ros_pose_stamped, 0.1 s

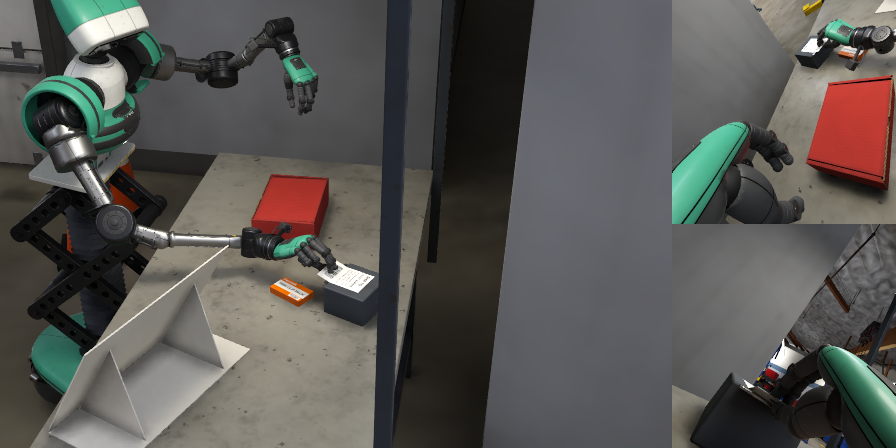R 746 -312 863, 81 -31 -50, 47 -17 87, 0, tips 15 42 123, 23 54 125, 6 54 125, -10 40 60, -21 39 55. L 548 186 1048, 0 -1 -100, -74 67 -1, 36, tips 15 -21 124, 23 -72 125, 6 -72 125, -10 -40 66, -21 -39 60. Base. Camera 1125 -2053 2071, -17 84 -52, 98 21 0
right_pose: {position: {x: 0.7459, y: -0.3120, z: 0.8628}, orientation: {x: 0.710, y: 0.495, z: 0.283, w: 0.413}}
right_gripper: {position: 0.0000}
right_thumb: {thumb_x: 0.0153, thumb_y: 0.0424, thumb_z: 0.1234}
right_index: {index_x: 0.0235, index_y: 0.0536, index_z: 0.1248}
right_middle: {middle_x: 0.0058, middle_y: 0.0536, middle_z: 0.1246}
right_ring: {ring_x: -0.0096, ring_y: 0.0399, ring_z: 0.0600}
right_little: {little_x: -0.0211, little_y: 0.0393, little_z: 0.0546}
left_pose: {position: {x: 0.5482, y: 0.1857, z: 1.0480}, orientation: {x: 0.408, y: -0.913, z: 0.005, w: 0.002}}
left_gripper: {position: 0.0359}
left_thumb: {thumb_x: 0.0153, thumb_y: -0.0213, thumb_z: 0.1244}
left_index: {index_x: 0.0234, index_y: -0.0719, index_z: 0.1253}
left_middle: {middle_x: 0.0062, middle_y: -0.0724, middle_z: 0.1251}
left_ring: {ring_x: -0.0097, ring_y: -0.0402, ring_z: 0.0661}
left_little: {little_x: -0.0213, little_y: -0.0391, little_z: 0.0596}
base: {forward: 0.0000, left: 0.0000, turn_left: 0.000}

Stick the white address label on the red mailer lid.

right_pose: {position: {x: 0.7428, y: -0.3106, z: 0.8644}, orientation: {x: 0.711, y: 0.495, z: 0.283, w: 0.412}}
right_thumb: {thumb_x: 0.0173, thumb_y: 0.0587, thumb_z: 0.1160}
right_index: {index_x: 0.0215, index_y: 0.0452, index_z: 0.1212}
right_middle: {middle_x: 0.0053, middle_y: 0.0451, middle_z: 0.1201}
right_ring: {ring_x: -0.0096, ring_y: 0.0409, ring_z: 0.0570}
right_little: {little_x: -0.0211, little_y: 0.0403, little_z: 0.0526}
left_pose: {position: {x: 0.5482, y: 0.1857, z: 1.0482}, orientation: {x: 0.408, y: -0.913, z: 0.005, w: 0.002}}
left_thumb: {thumb_x: 0.0152, thumb_y: -0.0203, thumb_z: 0.1247}
left_index: {index_x: 0.0231, index_y: -0.0723, index_z: 0.1258}
left_middle: {middle_x: 0.0061, middle_y: -0.0718, middle_z: 0.1251}
left_ring: {ring_x: -0.0098, ring_y: -0.0400, ring_z: 0.0666}
left_little: {little_x: -0.0209, little_y: -0.0394, little_z: 0.0601}
base: {forward: -0.0001, left: 0.0000, turn_left: 0.000}
